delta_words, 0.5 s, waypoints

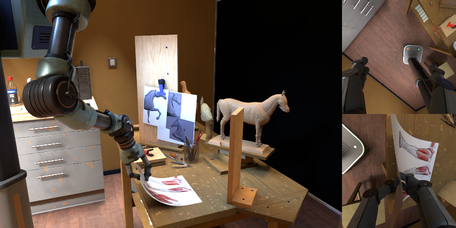R -112 491 927, 32 93 15, 85 -36 39, 0, tips 0 -7 146, 12 5 148, -12 5 147. L -687 -23 1292, 0 100 0, 90 0 -43, 126, tips 0 75 145, 12 -74 147, -12 -74 147. Camera 1353, 0 25 97, 100 1 0

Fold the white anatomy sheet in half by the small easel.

R right 26 up 42 near 7 tipnear 9 cw 1 tipleft 20t500510496i500490495m500491496 L right 1 tipaway 0
